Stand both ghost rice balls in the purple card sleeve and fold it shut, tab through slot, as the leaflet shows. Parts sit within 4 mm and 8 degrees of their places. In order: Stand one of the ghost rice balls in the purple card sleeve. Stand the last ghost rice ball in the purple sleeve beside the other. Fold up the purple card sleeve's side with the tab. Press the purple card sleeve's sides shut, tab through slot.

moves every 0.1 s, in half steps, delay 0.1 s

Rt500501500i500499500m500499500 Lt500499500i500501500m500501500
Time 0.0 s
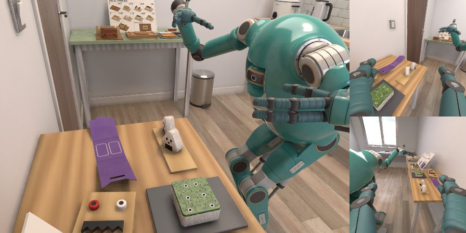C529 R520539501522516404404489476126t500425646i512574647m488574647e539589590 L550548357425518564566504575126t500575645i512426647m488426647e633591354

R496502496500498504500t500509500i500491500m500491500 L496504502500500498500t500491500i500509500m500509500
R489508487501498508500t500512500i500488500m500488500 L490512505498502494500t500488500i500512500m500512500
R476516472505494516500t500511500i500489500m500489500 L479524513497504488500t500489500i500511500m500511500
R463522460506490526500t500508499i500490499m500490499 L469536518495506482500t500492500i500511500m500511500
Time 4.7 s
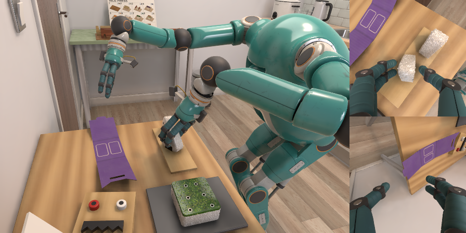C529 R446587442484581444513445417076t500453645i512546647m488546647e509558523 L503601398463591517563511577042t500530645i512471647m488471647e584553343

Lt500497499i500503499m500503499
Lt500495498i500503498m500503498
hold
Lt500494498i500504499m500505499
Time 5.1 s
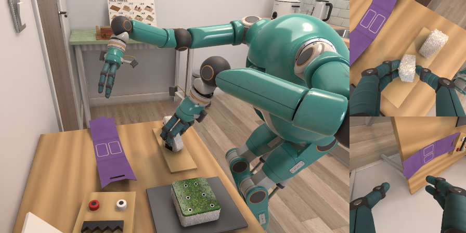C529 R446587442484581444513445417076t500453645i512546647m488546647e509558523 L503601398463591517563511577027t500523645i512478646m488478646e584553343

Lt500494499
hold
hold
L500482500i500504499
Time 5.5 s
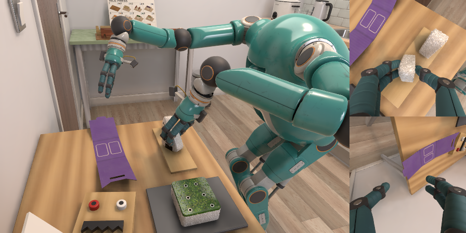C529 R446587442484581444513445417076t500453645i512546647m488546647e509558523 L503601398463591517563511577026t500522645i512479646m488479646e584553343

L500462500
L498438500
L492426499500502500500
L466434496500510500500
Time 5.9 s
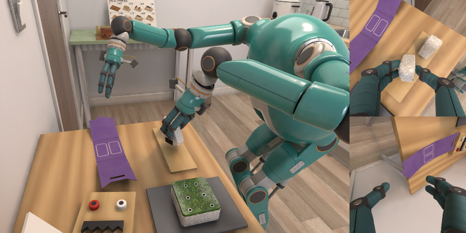C529 R446587442484581444513445417076t500453645i512546647m488546647e509558523 L503593398463591517563511577026t500522645i512479646m488479646e583550343

L436456494500520500500
L412488494500528498500
L398510493498532500500
L392522493498532500500
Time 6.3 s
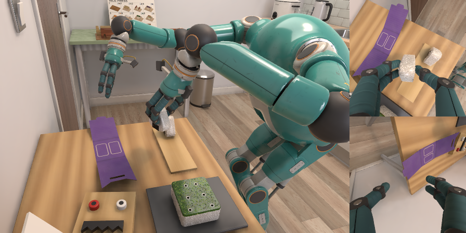C529 R446587442484581444513445417076t500453645i512546647m488546647e509558523 L491583397466591522573511568026t500522645i512479646m488479646e571554347

L392522491498532502500
L402522494500528502500
L418524493500524502500
L432530494498518502500
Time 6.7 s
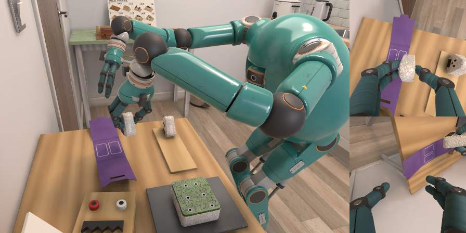C529 R446587442484581444513445417076t500453645i512546647m488546647e509558523 L469588396472591530587510549026t500522645i512479646m488479646e552559359

L446534495498510502500
L466530496498504502500
L482520497
L492512497
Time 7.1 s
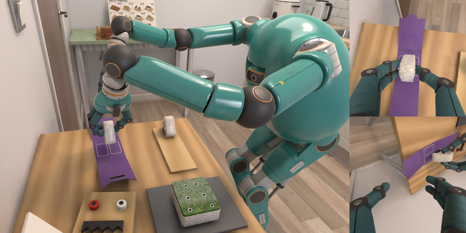C529 R446587442484581444513445417076t500453645i512546647m488546647e509558523 L457595396475591532591511540026t500522645i512479646m488479646e543560368

L496506500
L498502500500500500500
L500500500
hold
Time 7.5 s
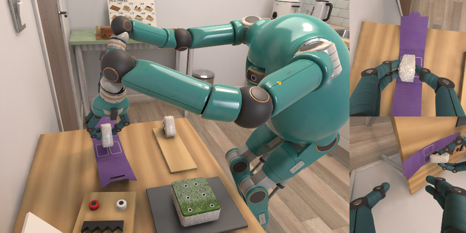C529 R446587442484581444513445417076t500453645i512546647m488546647e509558523 L456596395475591532591511540026t500522645i512479646m488479646e542560369

hold
hold
L490508497
L482516495
L482518495
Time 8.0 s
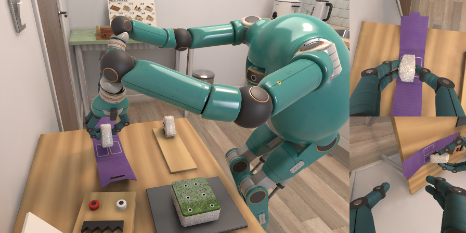C529 R446587442484581444513445417076t500453645i512546647m488546647e509558523 L455597395475591532591511540026t500522645i512479646m488479646e542560370

L486516497
L492516497
L498514500t500496499i500503500m500503500
L500510500t500499500i500501500m500501500
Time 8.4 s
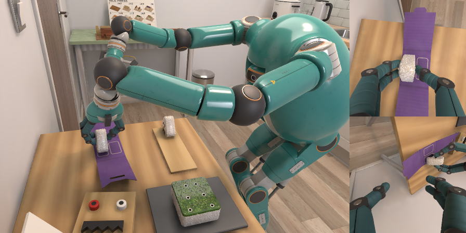C529 R446587442484581444513445417076t500453645i512546647m488546647e509558523 L452601394475591532591511540026t500522645i512479646m488479646e540561372

Lt500501500i500499500m500499500
Lt500502500i500498500m500498500
Lt500503500i500497500m500497500
Lt500504500i500496500m500496500
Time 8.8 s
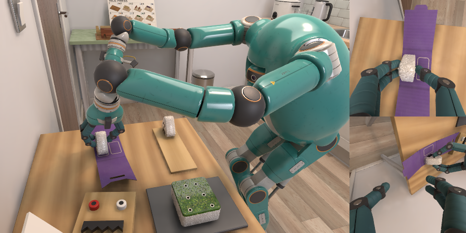C529 R446587442484581444513445417076t500453645i512546647m488546647e509558523 L452602394475591532591511540029t500524646i512477647m488477647e540562372

Lt500505500i500496500m500496500
hold
hold
hold
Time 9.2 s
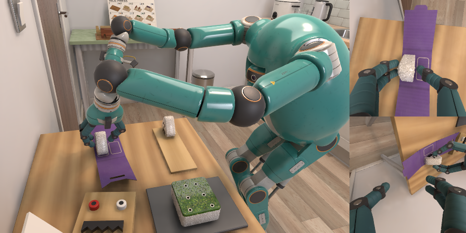C529 R446587442484581444513445417076t500453645i512546647m488546647e509558523 L452602394475591532591511540039t500529646i512473647m488473647e540562372

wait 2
L504484494t500507500i500492500m500492500
L513466487500498500500t500516500i500484500m500484500
L525446482500492500500t500519500i500481500m500481500
L535436484502484500500
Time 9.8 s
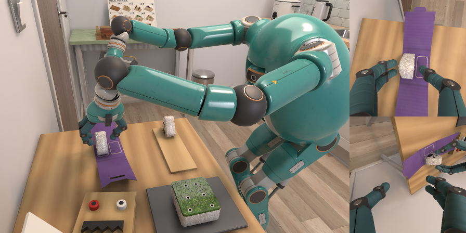C529 R446587442484581444513445417076t500453645i512546647m488546647e509558523 L453599393474591532591511541052t500535646i512466647m488466647e541560371

L540448497502476498500
L541470511502470498500
L541488521504464498500
L538494527504462498500i500499500
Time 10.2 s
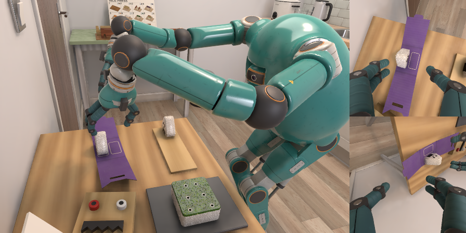C529 R446587442484581444513445417076t500453645i512546647m488546647e510558523 L461588392470591527583511555079t500549646i512453647m488453647e548557362

L536496528504462496500
L536496526504462496500
L536496526504462496500
L536496526504462498500
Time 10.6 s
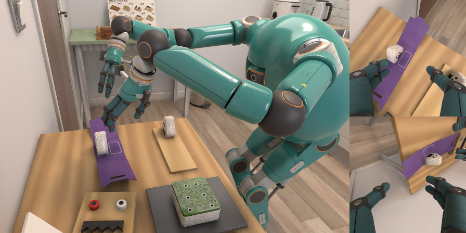C529 R446587442484581444513445417076t500453645i512546647m488546647e510558523 L470587398465591520563508577079t500549646i512452647m488453647e555558357

L536496526504462498500
L536496528504462496500
L536496528502462496500
L536496528502462498500
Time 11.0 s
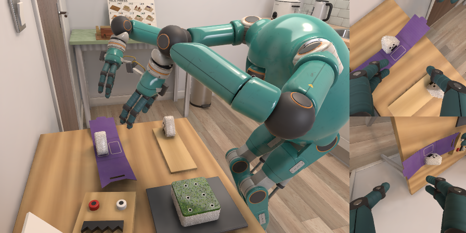C529 R446587442484581444513445417076t500453645i512546647m488546647e509558523 L478586403461592512539505592079t500549646i512452647m488453647e557557355

L536496526504462498500
L536496526504462496500
L536496528504462496500
L536496528502462498500
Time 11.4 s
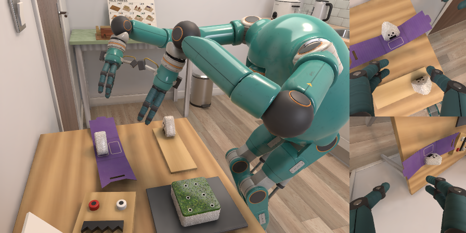C529 R446587442484581444513445417076t500453645i512546647m488546647e509558523 L486585409461592502511503599079t500549646i512452647m488453647e556557356

L538496529502462498500e483486511
L540500529504462496500e485470509
L544510529504468498500e490472507
L546520529502476498500e494480504
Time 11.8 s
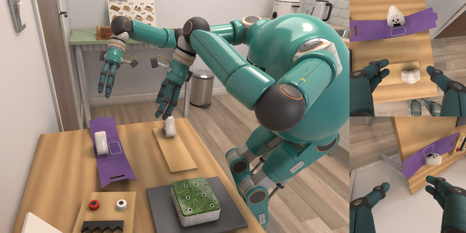C529 R446587442484581444513445417076t500453645i512546647m488546647e509558523 L494585415463593493483501599079t500549646i512452647m488453647e553554358

L537520522502486498500e496484504
L523516514e502488498
L512510505
R500500500
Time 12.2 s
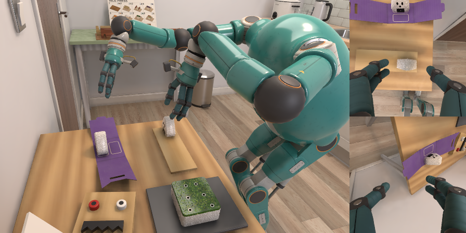C529 R446587442484581444513445417076t500453645i512546647m488546647e510558523 L502589419465593490472500596079t500549646i512452647m488453647e552550359

hold
hold
hold
L496512498
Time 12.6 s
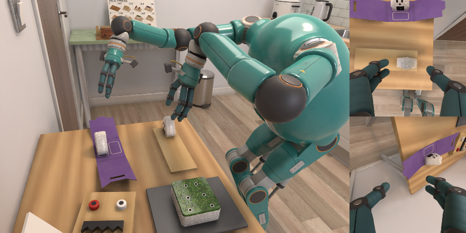C529 R446587442484581444513445417076t500453645i512546647m488546647e510558523 L502589419465593490472500596079t500549646i512452647m488453647e552550358

L494526496
L492540495500498500500
L490548495
L492550497
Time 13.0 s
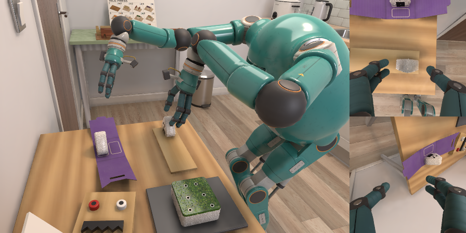C529 R446587442484581444513445417076t500453645i512546647m488546647e510558523 L501595418465593490471500596079t500549646i512452647m488453647e553553358

L494544498
L496532498
L498520498
L500510500
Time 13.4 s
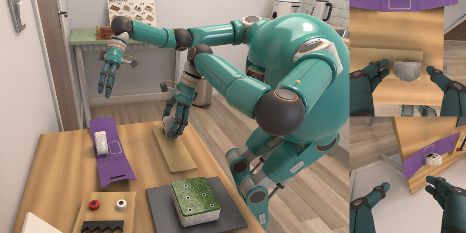C529 R446587442484581444513445417076t500453645i512546647m488546647e510558523 L500604418465593490471500596079t500549646i512452647m488453647e554557358

hold
hold
Lt500496500i500504500m500504500
Lt500488500i500512500m500511500
Lm500511500
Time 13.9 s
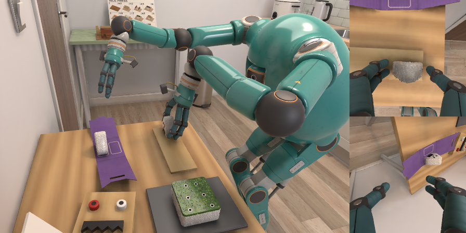C529 R446587442484581444513445417076t500453645i512546647m488546647e510558523 L500604418465593490471500596071t500545646i512456647m488456647e554558358

Lt500491500i500505500m500505500
Lt500501500
Lt500498499i500502499m500503499
Lt500495499i500504499m500505499
hold
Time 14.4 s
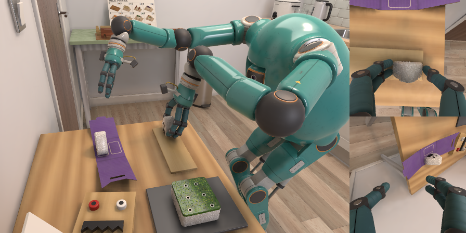C529 R446587442484581444513445417076t500453645i512546647m488546647e510558523 L500604418465593490471500596062t500540646i512462647m488461647e554558358

Lt500494499i500504500m500505500
Li500504500
Lt500494499m500505500
L500498500i500504500
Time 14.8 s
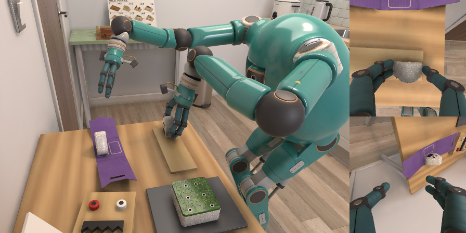C529 R446587442484581444513445417076t500453645i512546647m488546647e510558523 L500604418465593490471500596059t500539645i512463646m488462647e554558358

L500486500
L500468500
L500444500
L496428498
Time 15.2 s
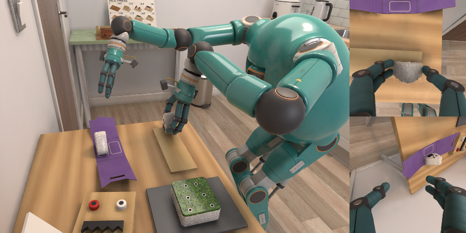C529 R446587442484581444513445417076t500453645i512546647m488546647e510558523 L500598418465593490471500596059t500539645i512463647m488462647e553555358

L481430491500498500500
L461446481
L438476468498496500500
L420506459498494500500
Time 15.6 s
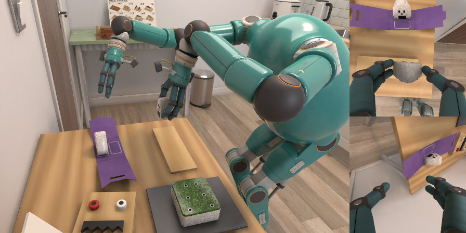C529 R446587442484581444513445417076t500453645i512546647m488546647e510558523 L494587415465593489470500595059t500539645i512463647m488462647e552550359

L413522454500494500500
L415524456500494500500
L426524461500494502500
L438524468500496502500
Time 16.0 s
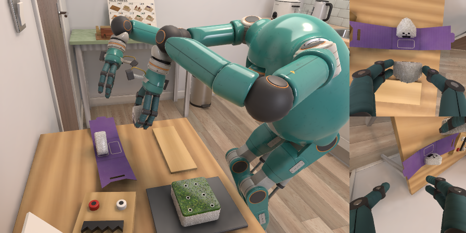C529 R446587442484581444513445417076t500453645i512546647m488546647e510558523 L476591406466593488465500594059t500539645i512463647m488462647e548552362

L450532473
L459534479498498502500
L473528486
L486518493
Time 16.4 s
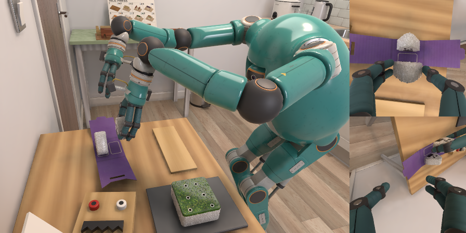C529 R446587442484581444513445417076t500453645i512546647m488546647e510558523 L465598401466593486463500593059t500539645i512463647m488462647e545555365

L496510498
L498504500
L498502500
hold
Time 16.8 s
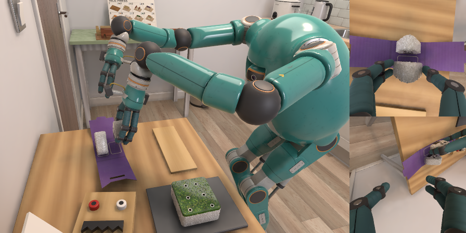C529 R446587442484581444513445417076t500453645i512546647m488546647e510558523 L464600400466593486463500593059t500539645i512463647m488462647e545556366

hold
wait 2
L492508495
L485518491
L485522491
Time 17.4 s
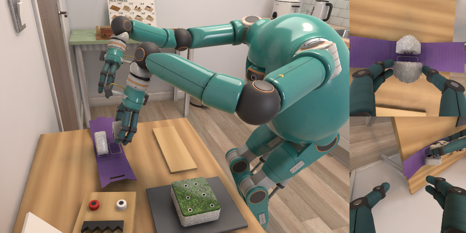C529 R446587442484581444513445417076t500453645i512546647m488546647e510558523 L463600400466593486463500593059t500539645i512463647m488462647e544556366

L488520495
L492516497
L496514498t500496500
L498508498t500499500i500501500m500501500
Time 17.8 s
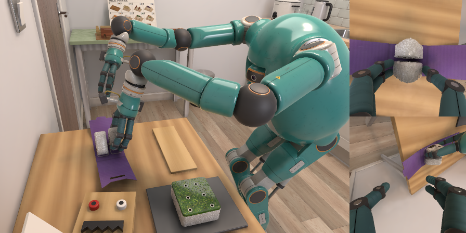C529 R446587442484581444513445417076t500453645i512546647m488546647e510558523 L461605398466593486463500593059t500539645i512463647m488462647e544559368

Lt500501500i500499500m500499500
Lt500502500i500497500m500497500
Lt500503500i500496500m500496500
Lt500504500i500495500m500495500
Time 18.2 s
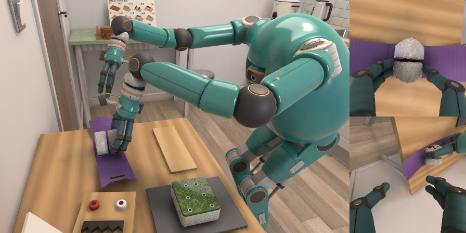C529 R446587442484581444513445417076t500453645i512546647m488546647e510558523 L460606398466593486463500593062t500540645i512462647m488461647e544559367

Lt500505500i500494500
Li500496500
Lt500502500
hold
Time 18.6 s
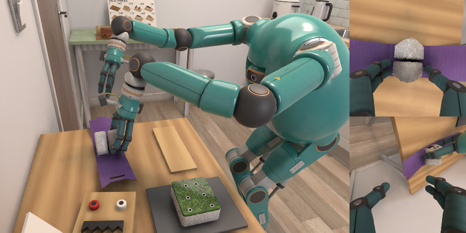C529 R446587442484581444513445417076t500453645i512546647m488546647e510558523 L460606398466593486463500593072t500545645i512456647m488456647e544559367

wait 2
L506486504502496502500t500502500i500498500m500498500
L514470505506490504500
L522456501510484507500
L526452496513478509500
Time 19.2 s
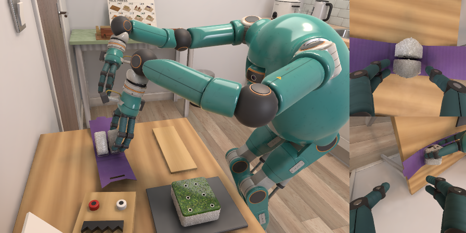C529 R446587442484581444513445417076t500453645i512546647m488546647e510558523 L462603399465593487460498592075t500547646i512455647m488455647e545558366

L525460486515474511500
L519472477515472513500
L516486469515472513500
L512490465517472513500
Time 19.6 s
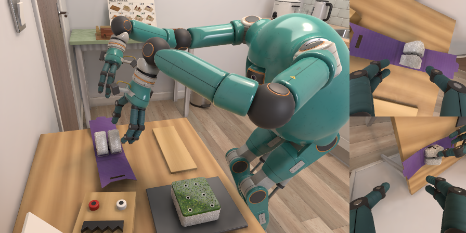C529 R446587442484581444513445417076t500453645i512546647m488546647e510558523 L467594396459591489445485582076t500547645i512454647m488454647e551555360

L512494463517470513500
L512494463517470513500
L512492463517470513500
L512492463517470513500e540488474
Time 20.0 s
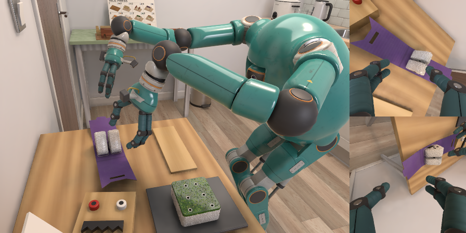C529 R446587442484581444513445417076t500453645i512546647m488546647e510558523 L470592387452587491429467562076t500547645i512454647m488454647e561555353

L514494463517470513500
L514494463517470513500
L512492463515472513500
L512494463515470513500
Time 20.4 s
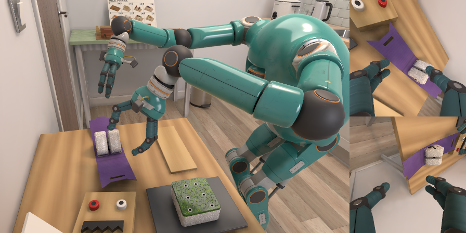C529 R446587442484581444513445417076t500453645i512546647m488546647e509559523 L472590380446584491422454543076t500547645i512454647m488454647e567553349

L512494465517470515500
L512494463517470515500
L512494463517470513500
R500502498 L512494465517470513500
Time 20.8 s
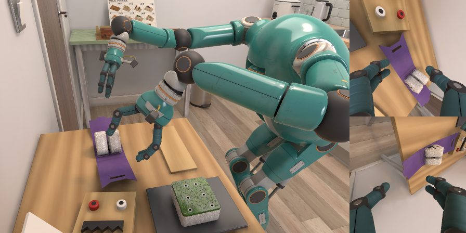C529 R446587442484581444513445417076t500453645i512546647m488546647e509559523 L474589372440579488420442518076t500547645i512454647m488454647e576551345

R503506486 L512500467515472513500
R508510470 L512502471515472513500
R513514455 L512506477513474511500
R515518447500498500500 L509508481511480511500
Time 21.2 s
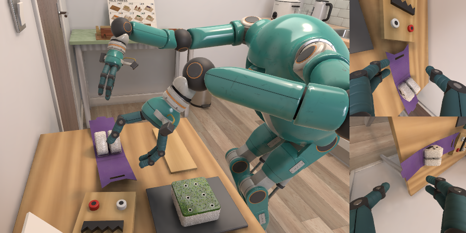C529 R447589438484581444513445418076t500453645i512546647m488546647e510559518 L477589364435574483426433491076t500547645i512454647m488454647e583549343

R513516457 L505508486508486506500
R508510474 L503504492506492504500
R503504488
L502502500500498500500
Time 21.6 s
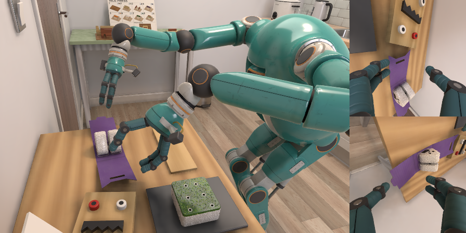C529 R449591430484581443513445418076t500453645i512546647m488546647e512558513 L478590361433572481431431480076t500547645i512454647m488454647e585548342

hold
hold
hold
R500514498
